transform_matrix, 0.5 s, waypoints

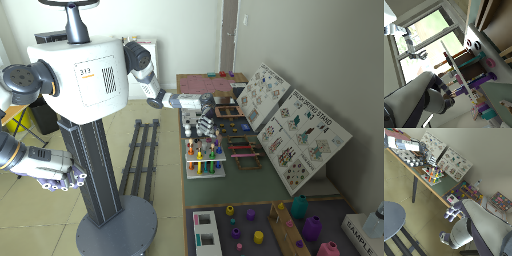R 400 -300 274, -15 9 -98, 50 87 0, 33, tips 16 23 124, 24 71 125, 6 71 125, -10 40 66, -21 39 59. L 453 296 142, 94 -26 -21, 26 96 -1, 0, tips 15 -36 125, 16 -58 125, 7 -45 63, -10 -43 56, -22 -41 51. Base. Camera 912 -440 680, -54 67 -51, 78 62 -1
right matrix: -0.852 0.500 -0.151 0.400 0.493 0.866 0.087 -0.300 0.174 0.000 -0.985 0.274; gripper: 0.033; thumb: 0.016 0.023 0.124; index: 0.024 0.071 0.125; middle: 0.006 0.071 0.125; ring: -0.010 0.040 0.066; little: -0.021 0.039 0.059
left matrix: -0.202 0.263 0.943 0.453 0.046 0.965 -0.259 0.296 -0.978 -0.009 -0.207 0.142; gripper: 0.000; thumb: 0.015 -0.036 0.125; index: 0.016 -0.058 0.125; middle: 0.007 -0.045 0.063; ring: -0.010 -0.043 0.056; little: -0.022 -0.041 0.051
base: 0.000 0.000 0.000

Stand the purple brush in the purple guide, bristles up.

right matrix: -0.853 0.500 -0.151 0.401 0.493 0.866 0.087 -0.299 0.174 0.000 -0.985 0.274
left matrix: -0.202 0.263 0.943 0.448 0.046 0.965 -0.259 0.298 -0.978 -0.009 -0.207 0.142; gripper: 0.008; thumb: 0.015 -0.030 0.125; index: 0.015 -0.063 0.126; middle: 0.007 -0.044 0.064; ring: -0.010 -0.042 0.056; little: -0.021 -0.041 0.052
